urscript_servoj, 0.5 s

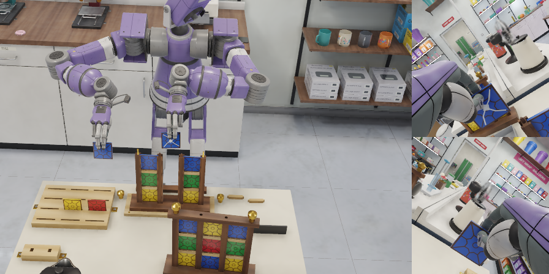R joints 84 66 -69 122 22 -59 70, 562 -236 291, 50 0 -87, 87 1 50, 0, tips 20 65 112, 21 76 126, 4 76 126, -10 38 59. L joints 101 25 -79 117 25 -96 82, 536 0 331, 43 0 -90, -90 -1 -43, 0, tips 20 -65 112, 21 -76 126, 3 -76 125, -10 -38 59. Torso joints 492. Base. Camera 2001 85 1367, -81 2 -58, -1 100 5
servoj([1.4660, 1.1594, -1.2091, 2.1341, 0.3771, -1.0257, 1.2154]) # right
rq_move(255) # right
set_thumb([0.020, 0.065, 0.112]) # right
set_index([0.021, 0.076, 0.126]) # right
set_middle([0.004, 0.076, 0.126]) # right
set_ring([-0.010, 0.038, 0.059]) # right
servoj([1.7562, 0.4362, -1.3753, 2.0387, 0.4330, -1.6718, 1.4244]) # left
rq_move(255) # left
set_thumb([0.020, -0.065, 0.112]) # left
set_index([0.021, -0.076, 0.126]) # left
set_middle([0.003, -0.076, 0.125]) # left
set_ring([-0.010, -0.038, 0.059]) # left
set_torso([0.492])
set_base([0.000, 0.000, 0.0000])

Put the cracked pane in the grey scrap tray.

servoj([1.4672, 1.1490, -1.2110, 2.1210, 0.3783, -1.0244, 1.2107]) # right
set_thumb([0.020, 0.068, 0.110]) # right
set_index([0.021, 0.069, 0.125]) # right
set_middle([0.004, 0.072, 0.125]) # right
set_ring([-0.010, 0.037, 0.059]) # right
servoj([1.7533, 0.4390, -1.3764, 2.0280, 0.4319, -1.6588, 1.4208]) # left
set_thumb([0.021, -0.068, 0.110]) # left
set_index([0.020, -0.069, 0.125]) # left
set_middle([0.003, -0.072, 0.125]) # left
set_base([0.026, 0.011, 0.0000])
